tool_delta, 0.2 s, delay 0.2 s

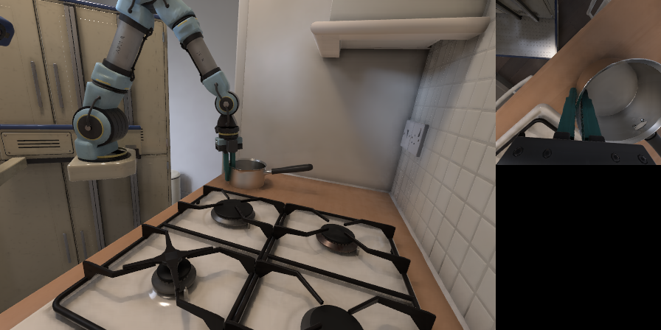R -42 274 741, 7 100 3, 92 -8 39, 7. Camera 298, 2 29 96, 100 -7 0

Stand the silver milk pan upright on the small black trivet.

R492497455499500500493
